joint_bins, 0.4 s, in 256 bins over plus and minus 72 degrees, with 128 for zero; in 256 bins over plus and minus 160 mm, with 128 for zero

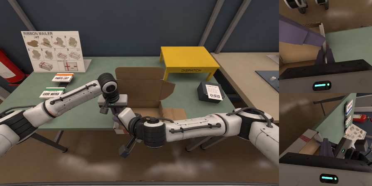R joints 54 22 -92 122 13 -63 148, 383 111 108, 49 59 -64, 42 49 77, 0. L joints 51 28 -66 97 57 -96 60, 440 120 30, 0 0 -100, 0 100 0, 9. Torso joints 391. Base. Head 0 50. Camera 147 0 576, 64 0 -76, 0 -100 0

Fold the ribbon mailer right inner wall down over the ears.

149 170 121 141 169 161 92 0 128 128 128 128 128 128 128 16 129 128 128 128 128 128
